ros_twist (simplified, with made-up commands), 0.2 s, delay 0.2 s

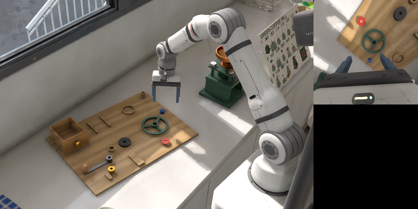R 616 -83 138, -8 9 -99, 77 63 -1, 86. Base. Camera -281 953 1233, 52 -57 -64, -73 -69 2

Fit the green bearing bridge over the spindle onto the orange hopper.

twist: {linear: {x: 0.033, y: 0.105, z: -0.141}, angular: {x: -0.01, y: 0.03, z: 0.28}}
gripper: {position: 0.086}
cmd_vel: {linear: {x: 0.000, y: 0.000}, angular: {z: 0.00}}
